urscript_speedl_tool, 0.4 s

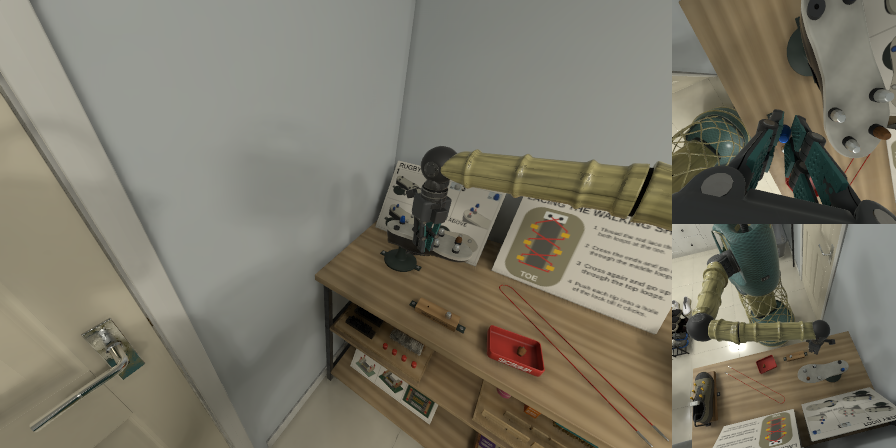R 250 466 596, 1 100 0, 97 -1 25, 13. Camera 672, 0 56 83, 100 0 0

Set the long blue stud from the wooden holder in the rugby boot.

speedl(in_tool([0.219, -0.007, -0.033, 0.01, -0.01, 0.07]), a=5)
rq_move(255)
